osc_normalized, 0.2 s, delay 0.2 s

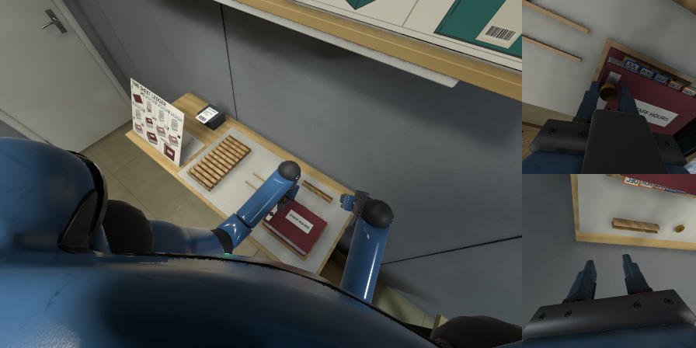R 461 -217 208, 54 0 -84, 0 100 0, 44. L 438 25 111, 0 0 -100, -17 -98 0, 34. Base. Head 17 60. Camera 95 19 887, 48 14 -86, 29 -96 0

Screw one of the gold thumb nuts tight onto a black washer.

[0.000, 0.000, 0.000, 0.000, 0.000, 0.000, 0.06, 0.002, 0.000, -0.002, 0.000, 0.000, -0.021, 1.00, 0.000, 0.000, 0.000, 0.000, 0.000]
